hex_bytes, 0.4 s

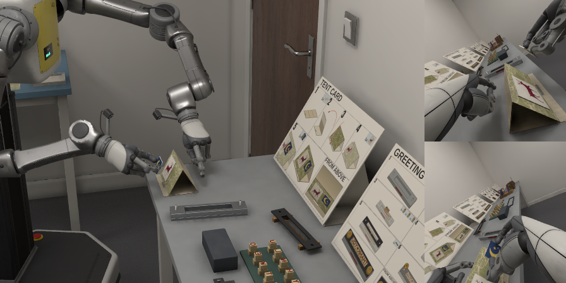R -162 878 1766, 89 39 23, 24 2 -97, 18, tips 16 28 122, 17 76 124, 7 49 68, -11 46 60. L -56 942 1864, 5 98 -20, -48 20 86, 0, tips 27 -85 102, 31 -118 131, 5 -44 71, -11 -41 63. Base. Camera 969, 0 42 91, 100 1 0

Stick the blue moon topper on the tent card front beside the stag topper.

7C87FF86E800800800F8780080080080080080080080080080080080080280181E800800800FFF800800800800800800800800800800800800800800800
